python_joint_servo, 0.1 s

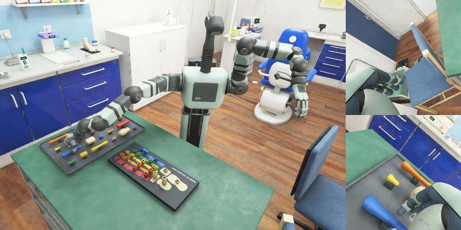R joints 103 39 -4 35 57 -37 49, 439 -704 36, 16 -14 -98, -66 -75 0, 13, tips 12 21 104, 13 58 105, 6 36 62, -9 34 55. L joints 158 -16 -69 106 -70 -25 1, 436 351 318, 0 0 -100, -100 0 0, 81, tips 13 10 103, 18 -89 104, 3 -89 105, -11 -90 102. Torso joints 718. Base. Camera 1265 -235 796, -84 4 -54, 1 100 5
right.servo_j([1.800, 0.674, -0.064, 0.608, 0.993, -0.644, 0.859])
right.gripper.move(0.013)
right.move_thumb(0.012, 0.021, 0.104)
right.move_index(0.013, 0.058, 0.105)
right.move_middle(0.006, 0.036, 0.062)
right.move_ring(-0.009, 0.034, 0.055)
left.servo_j([2.754, -0.277, -1.207, 1.852, -1.229, -0.438, 0.016])
left.gripper.move(0.081)
left.move_thumb(0.013, 0.010, 0.103)
left.move_index(0.018, -0.089, 0.104)
left.move_middle(0.003, -0.089, 0.105)
left.move_ring(-0.011, -0.090, 0.102)
torso.move(0.718)
base.move(0.000, 0.000, 0.000)

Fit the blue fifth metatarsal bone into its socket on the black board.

right.servo_j([1.785, 0.674, -0.059, 0.602, 0.985, -0.645, 0.868])
